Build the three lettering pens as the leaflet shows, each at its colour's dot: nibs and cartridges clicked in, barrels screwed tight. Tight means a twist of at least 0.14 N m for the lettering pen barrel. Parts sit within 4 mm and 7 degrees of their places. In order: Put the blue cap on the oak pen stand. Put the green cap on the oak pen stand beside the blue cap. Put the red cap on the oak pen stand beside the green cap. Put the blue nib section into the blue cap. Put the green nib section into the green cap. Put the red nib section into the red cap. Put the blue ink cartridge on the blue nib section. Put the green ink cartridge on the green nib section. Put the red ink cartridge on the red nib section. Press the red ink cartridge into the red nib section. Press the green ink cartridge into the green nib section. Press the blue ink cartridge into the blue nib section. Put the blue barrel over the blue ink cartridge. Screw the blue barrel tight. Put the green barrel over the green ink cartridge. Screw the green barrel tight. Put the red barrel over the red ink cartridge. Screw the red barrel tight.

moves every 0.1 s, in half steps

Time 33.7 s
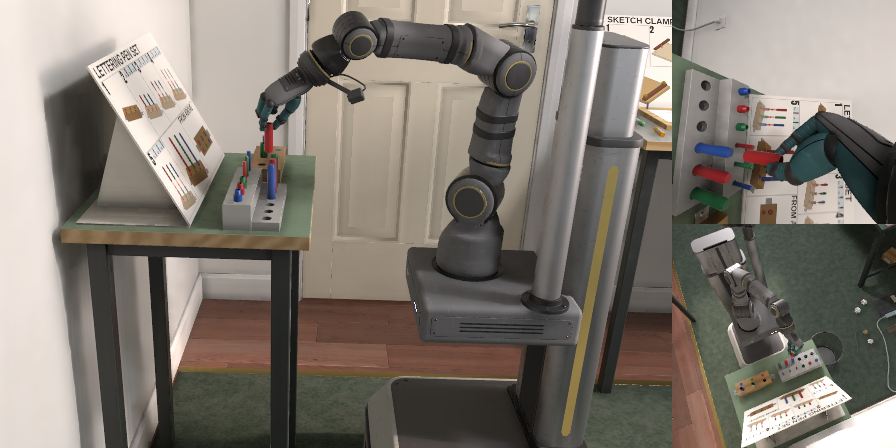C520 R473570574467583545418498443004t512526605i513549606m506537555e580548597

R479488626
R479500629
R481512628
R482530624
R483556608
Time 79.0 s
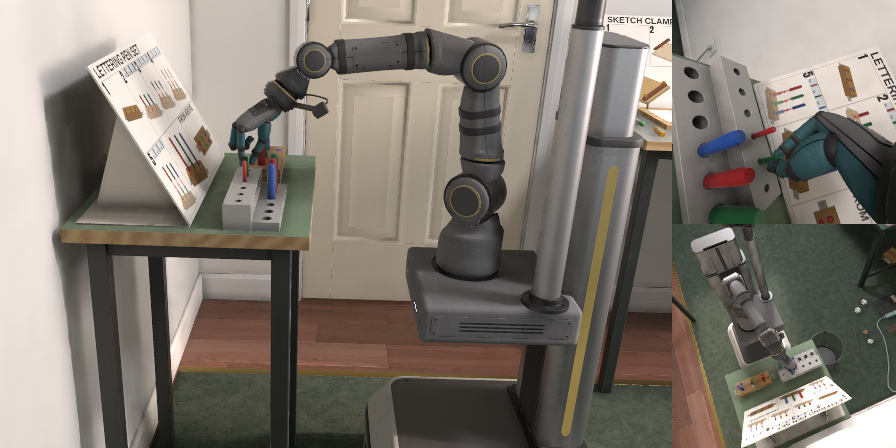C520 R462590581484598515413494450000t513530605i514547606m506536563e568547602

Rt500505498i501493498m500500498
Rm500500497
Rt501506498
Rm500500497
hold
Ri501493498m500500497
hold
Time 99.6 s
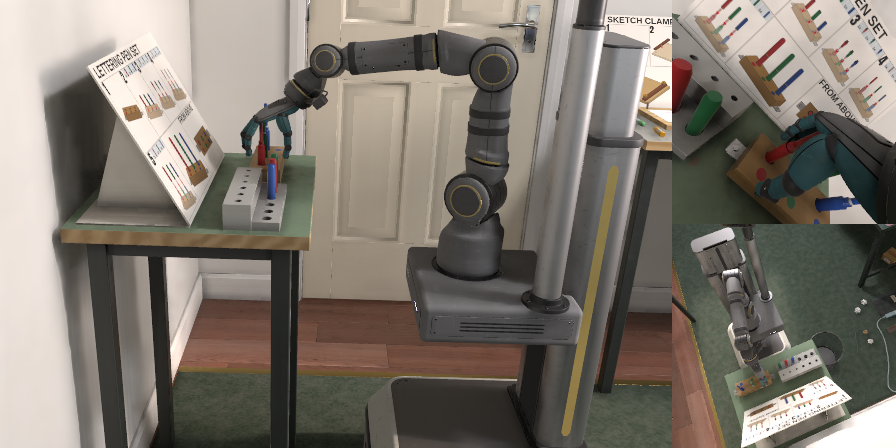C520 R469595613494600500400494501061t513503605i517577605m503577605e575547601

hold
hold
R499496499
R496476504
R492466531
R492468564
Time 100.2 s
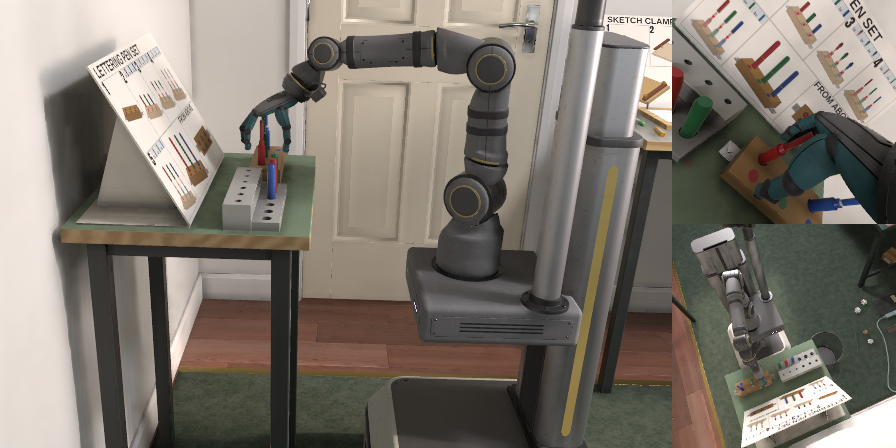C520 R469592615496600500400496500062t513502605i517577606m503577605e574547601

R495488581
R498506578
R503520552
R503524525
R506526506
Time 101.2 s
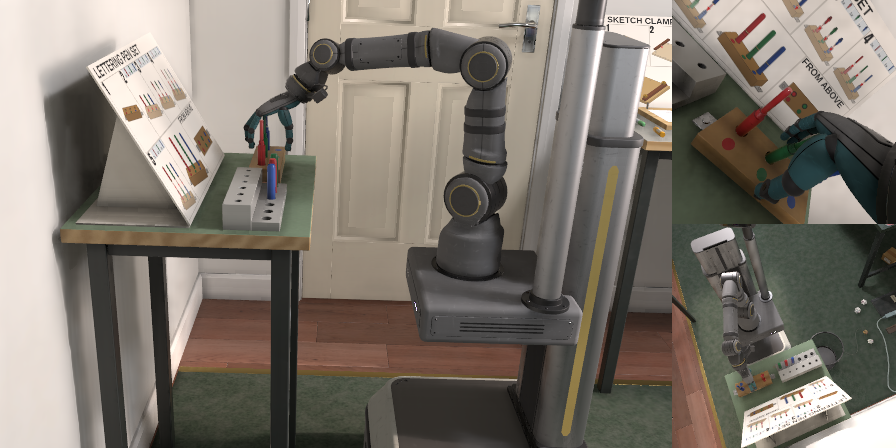C520 R470595626495600500400495501062t513502605i517577606m503577605e572547604

hold
hold
R496498499
R494478503
R492468528
R496468557
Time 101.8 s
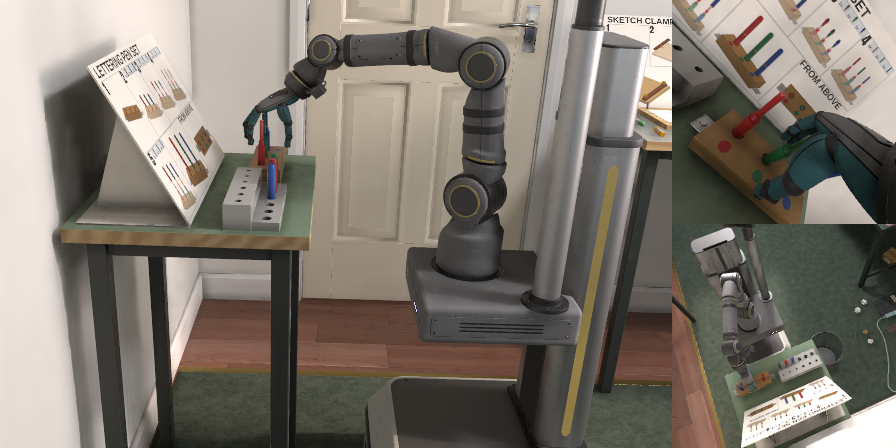C520 R469593627496600500400496501062t513502605i517577606m503577605e571547604

R498484575
R499504576
R503518555
R505526530
R504528510
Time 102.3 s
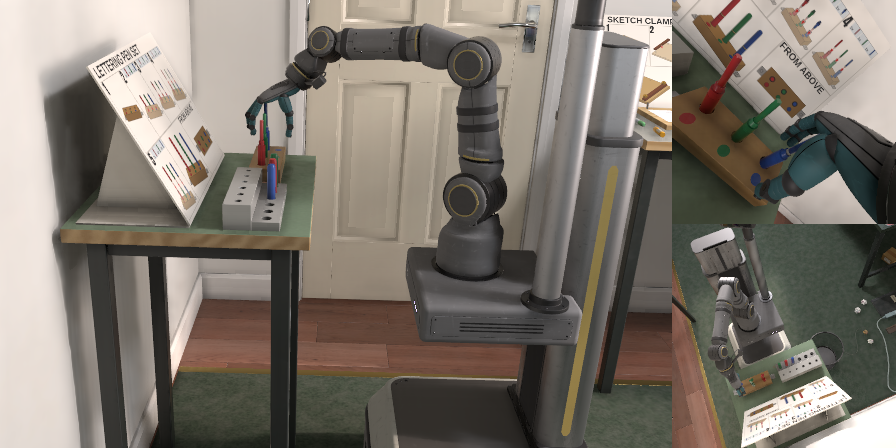C520 R469592640496600500400496501062t513502605i517577606m503577605e567547608

R503526500
R501530499
R500532500
R500530500
hold
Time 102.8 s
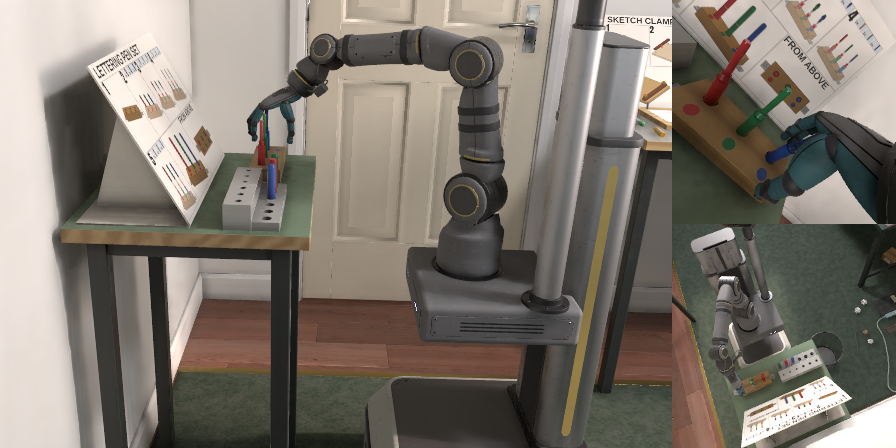C520 R470595640495600500400495501062t513502605i517577606m503577605e568547608

hold
hold
hold
hold
hold
hold
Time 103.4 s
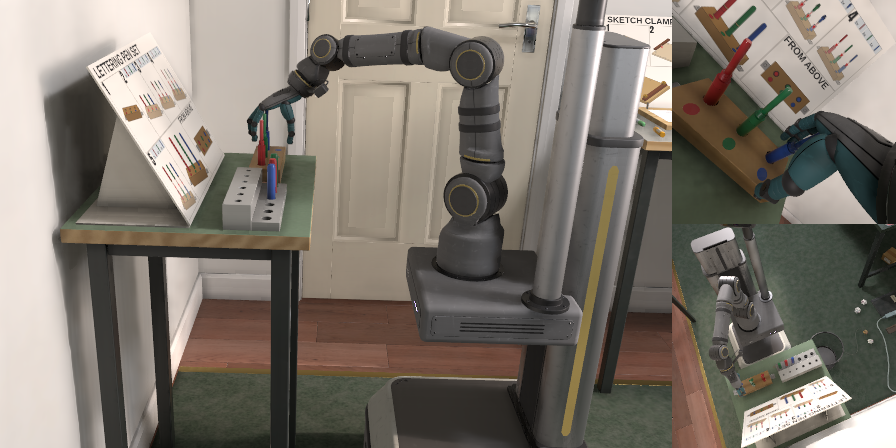C520 R470595640495600500400495501062t513502605i517577606m503577605e568547608

hold
hold
hold
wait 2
R497494500
R497470500
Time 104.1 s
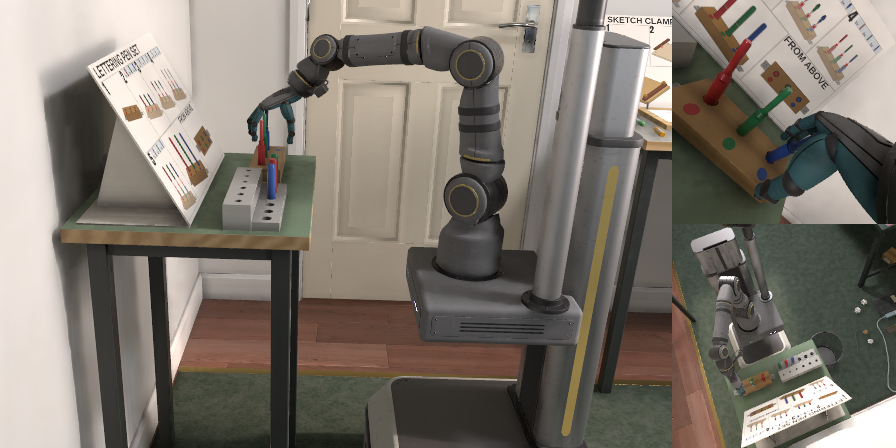C520 R470595640495600500400495501062t513502605i517577606m503577605e568547608

R497442500
R500422500
R500414500
R501416496
R502430466500496500500
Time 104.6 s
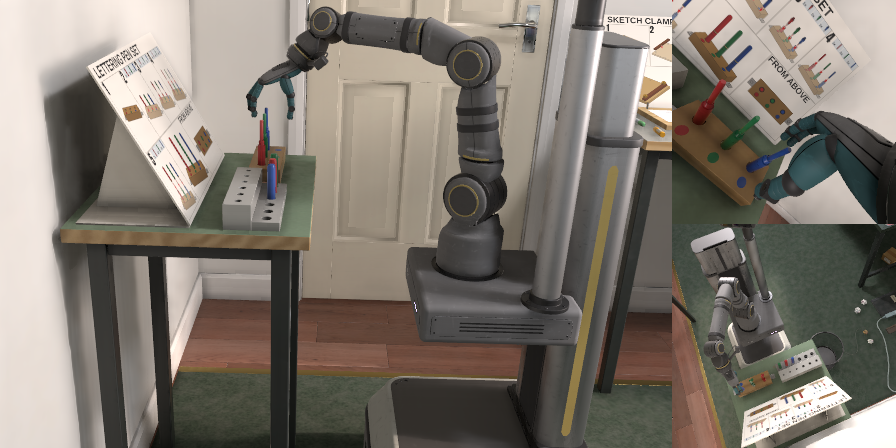C520 R470580640496600500400496501062t513502605i517577606m503577605e567547608

R505448431500490497500t500502500i500498500m500497500
R507468394500484497500t500507500i500492500m500492500
R508486372500480497500t500511500i500489500m500488500
R509496363500478497500t500511500i500489500m500488500
R511502358500478497500t500510500i500489500m500488500e525500468
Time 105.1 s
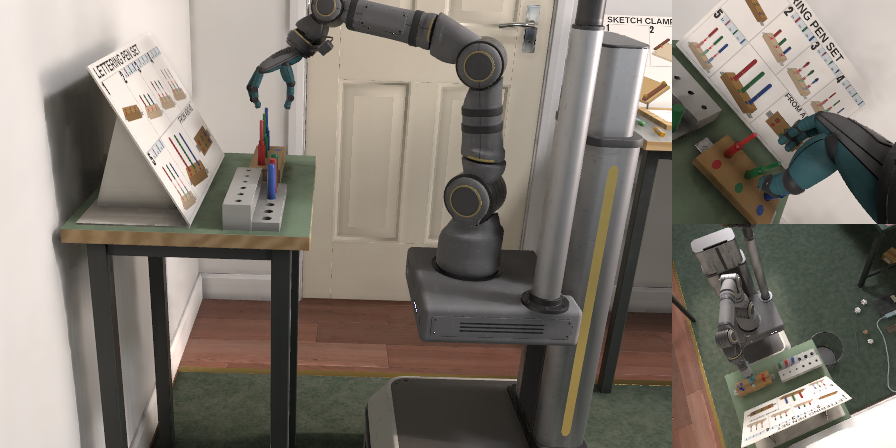C520 R471573619497600500400497491042t513511605i517566606m503566605e571547604

R511502358500478497500t500510500i500495500m500495500
R511504358500478497500t500503500i500494500m500495500
R508506358499478499500t500504500
R509510360499478499500t500502499i500497499
R508528367499480499500t500506499i500496499m500497499
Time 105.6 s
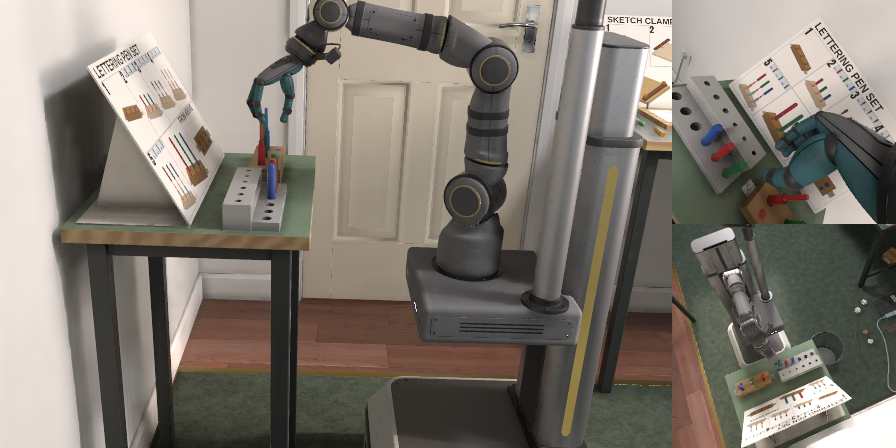C520 R473573590499600500403499475026t513519605i517558605m503558605e574547600

R507548380500482497500t500502500i501500500m500499500
R505566414499486499500i500501500m500501500
R503570448m500501500
R501552479t500499500
R500530494500500500500
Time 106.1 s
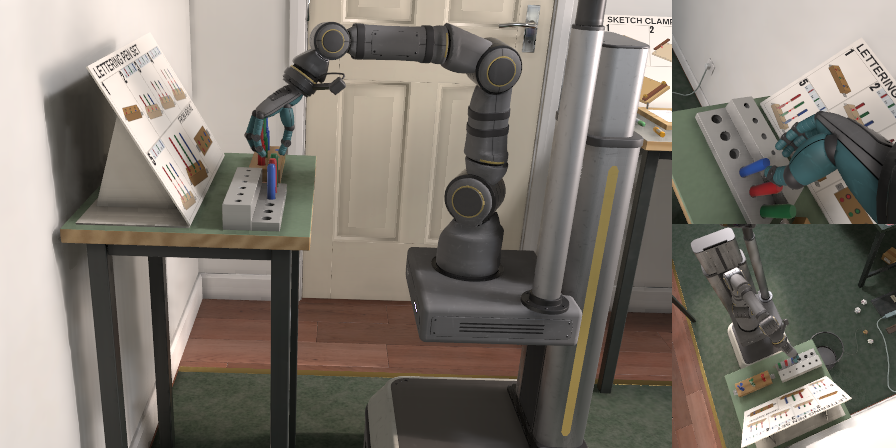C520 R474584572500600500406500467024t513521605i517558605m503558605e574547599

hold
R499504501
hold
hold
R499518501
R497532503
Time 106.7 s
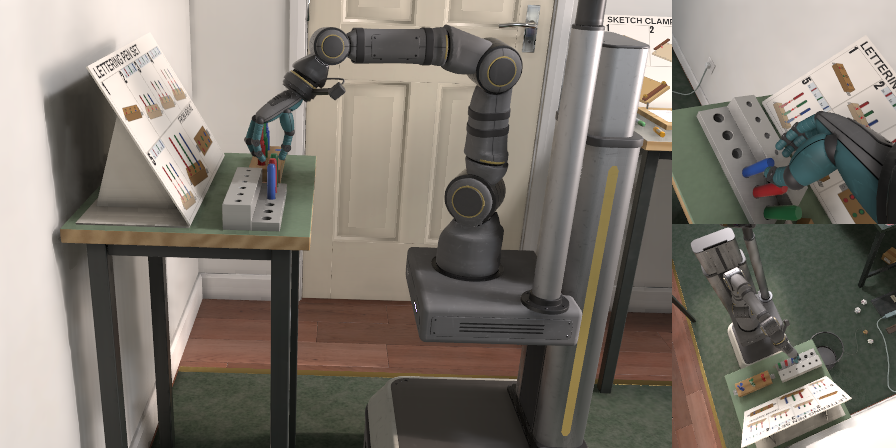C520 R474585572500600500406500467024t513521604i517558605m503557605e574547599

R499540504
R500538503t500503500i500499500m500498500
R500528503t500505500i500497500m500495500
R500518500t500505500
Rt500504500i500497500m500495500
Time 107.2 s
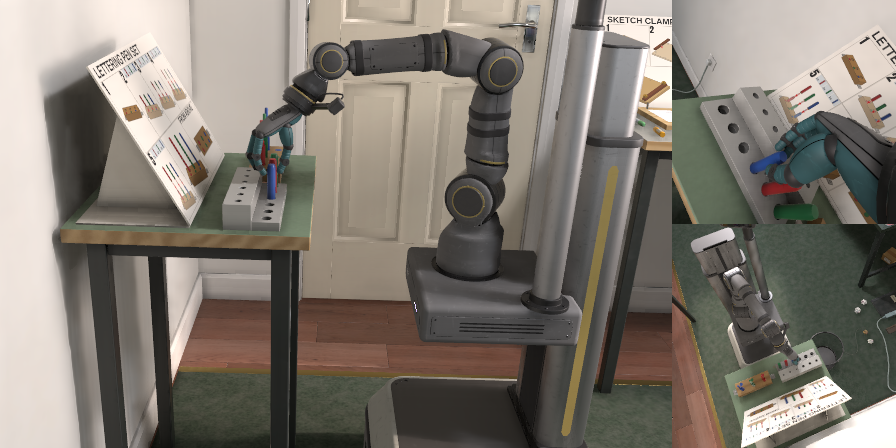C520 R474592573500600500406500467017t513525604i517556605m503554605e575547599

Rt500504500i500497500m500495500
Rt500504500i500497500m500495500
R499502501t500504500i500496500m500495500
Rt500499500i500496500m500499500
Rt500502499i500501500
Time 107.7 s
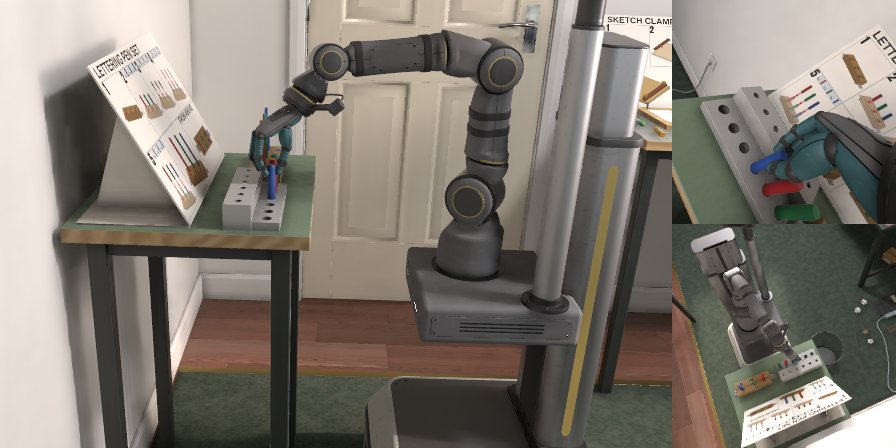C520 R474592573500600500406500467010t513527605i517552605m503548606e575547599

Rt500507498i500499499m500499499
Rt501512497i500497499m500497499
Rt500508498
Ri500495499
R499492501m501496498
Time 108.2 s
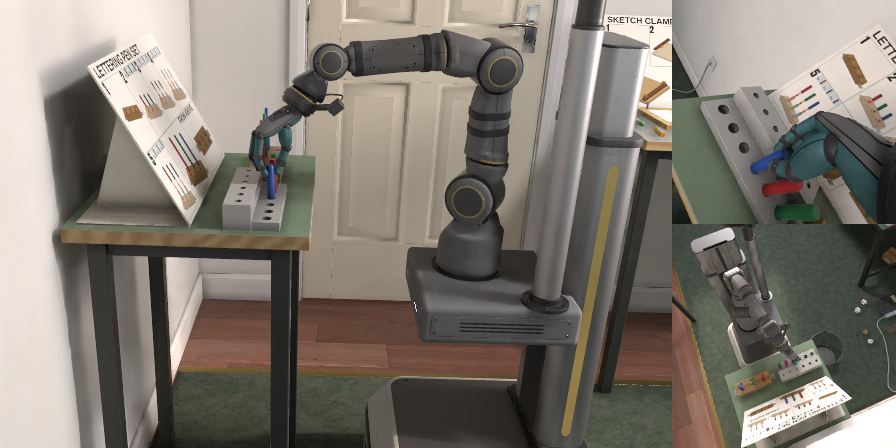C520 R474592573500600500406500467008t513530604i518553605m503549606e575547599

R499472501
R499444501
R500420500
R500400503
R500384506
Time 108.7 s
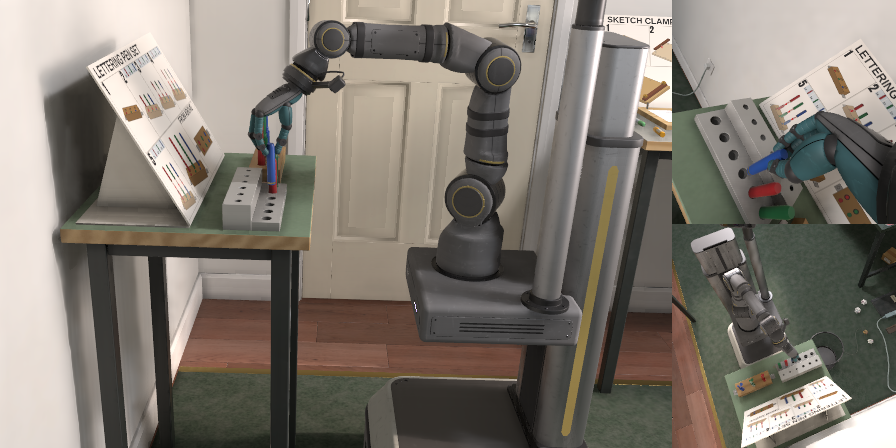C520 R474580572500600500406500467008t513530604i518552605m504548605e574547600

R496380521
R494386544500498500500
R491408577t500508498i499495498
R490438604500496500500t501509497i499494498
R486466622500494500500t501510497
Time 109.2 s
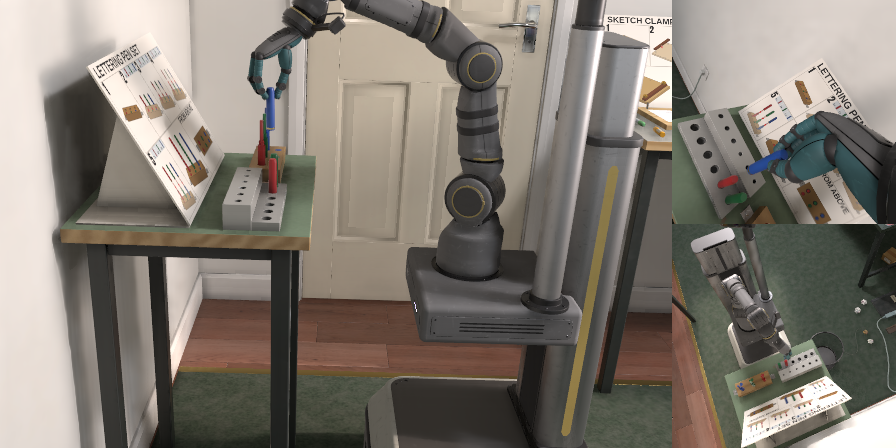C520 R473558583500600500406500466008t513529604i517552605m504548605e566548604

R486486630500494500500i500494498
R485496635500494500500
R485502635
R485504635501496499500
R485504635501496499500
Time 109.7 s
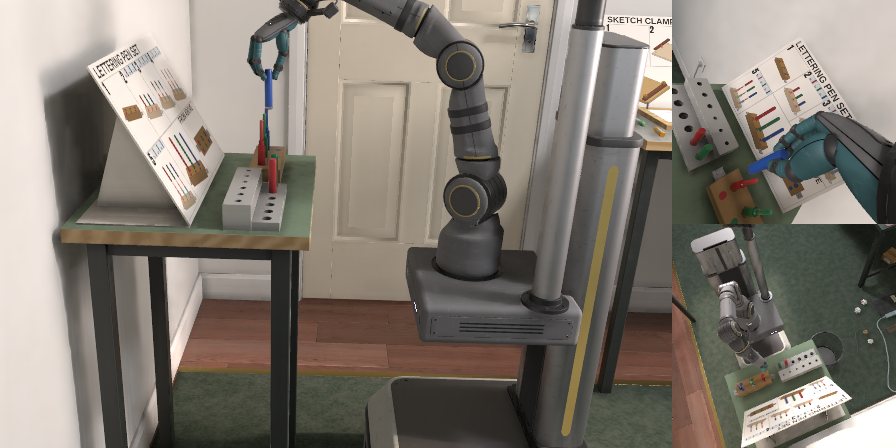C520 R470556610500600500407500462007t513530604i518552605m504548605e560549610

R485504635501494499500
R485506635500494500500
R488510623500494500500
R490514601
R493516568
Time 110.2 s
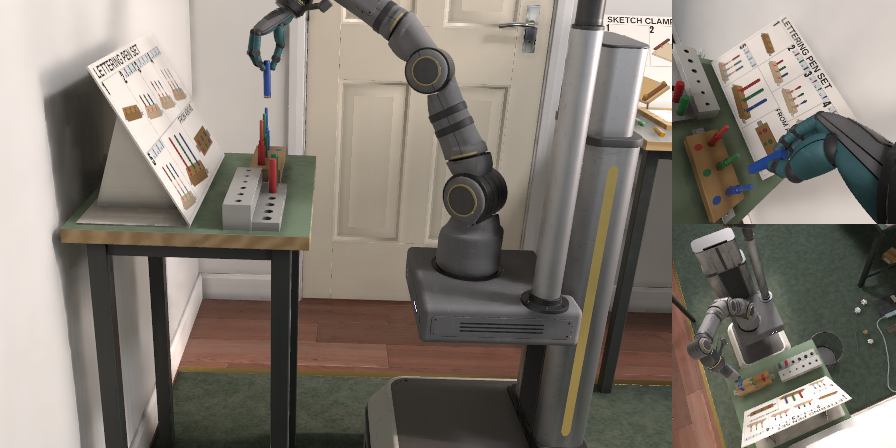C520 R467556636500600500409500458007t514530604i518552605m504548605e548555623

R497512535t500506498i500496499m500498499
hold
hold
hold
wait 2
R501504499
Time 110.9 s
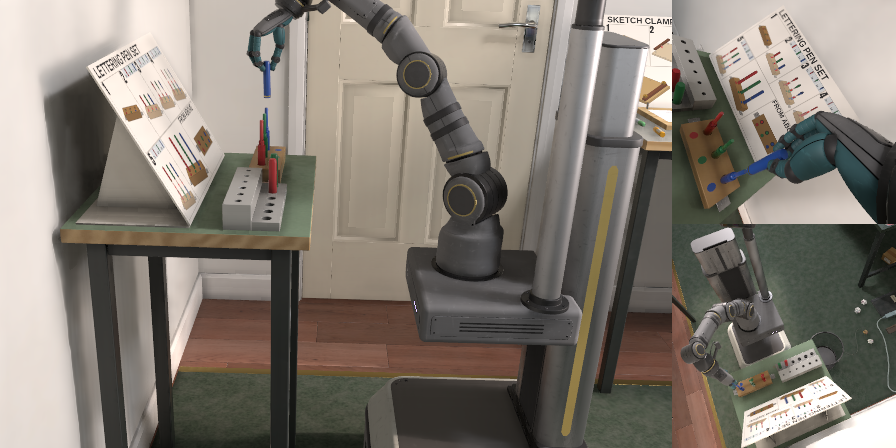C520 R467557641500600500409500458008t513530604i518552605m504548605e545557626

hold
R501504499
hold
hold
R500512500499500501500
R499522501497500503500
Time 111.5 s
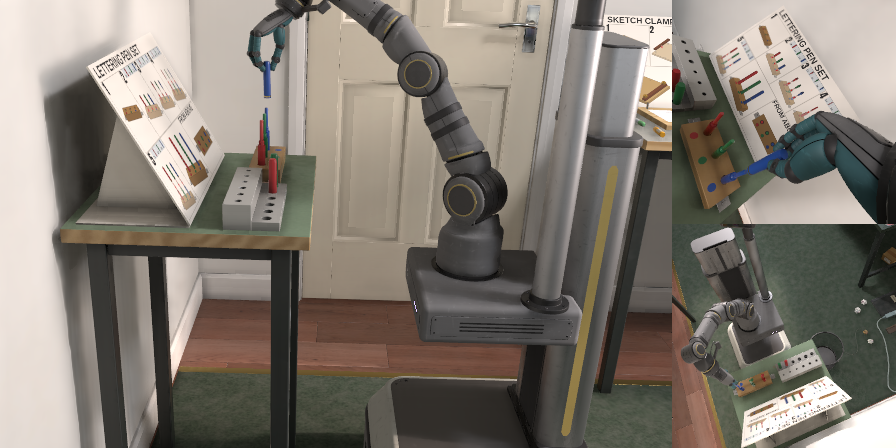C520 R467557640500600500409500458008t513530604i518552605m504548605e546557625

R500530503496500504500e533484501
R500532503494498503500
R500534503496494502500
R500538500499488501500
R500542500499478501500
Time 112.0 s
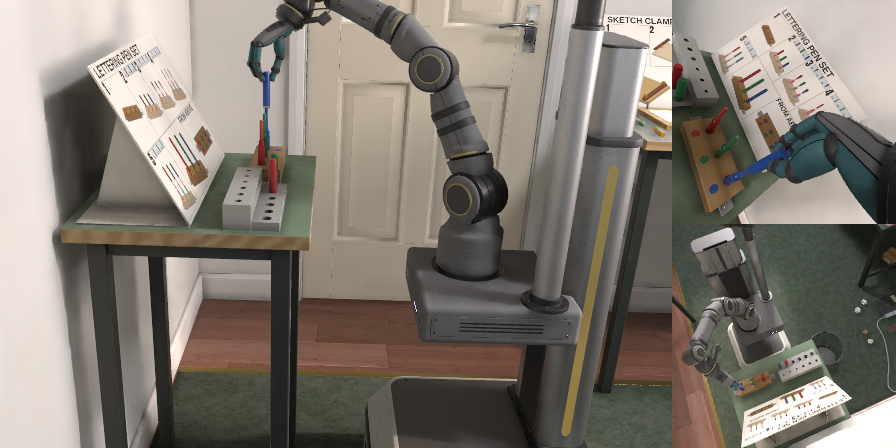C520 R467563641498600497410497456008t513530604i518552605m504548605e552555625

R501544499500470500500
R500546500500464500500
R500546500500462500500
R500540500500460500500
R500530500499460499500
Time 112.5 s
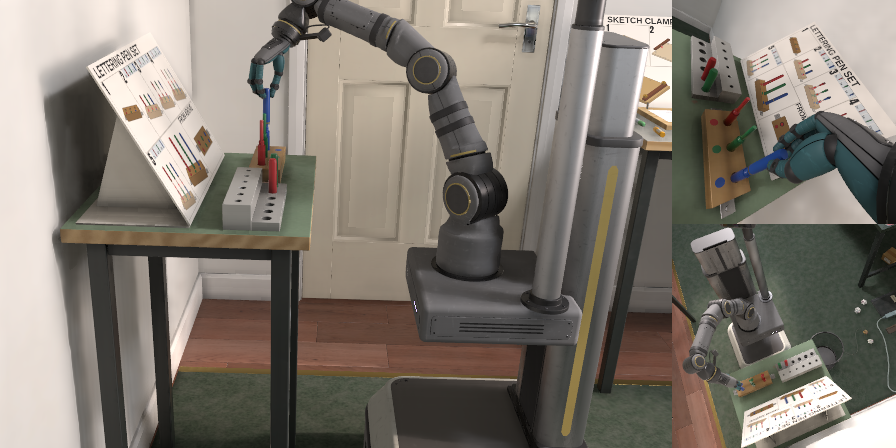C520 R467572641498600497424497435008t513530604i518552605m504548605e550556628

R500522500500466500500
R499516501500474500500
R500510500500484500500
hold
R500504500
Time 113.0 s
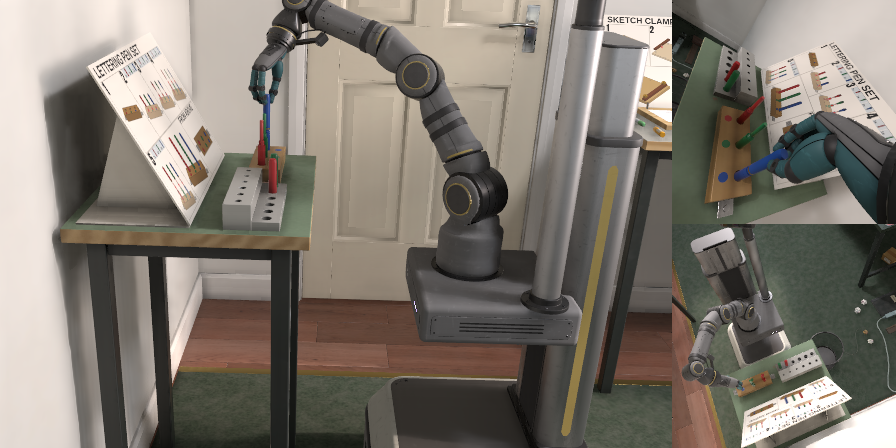C520 R467575641499600496436497423008t513530604i518552605m504548605e545560632

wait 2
Rt500504499i499496499
Rt500502500i500499500m500499500
Rt500499500i500501500m500501500
Rt500499500m500502500
Rt500498500i500502500m500502500
Rt500498500i500503500m500503500
Rt500494500i500506500m500507500
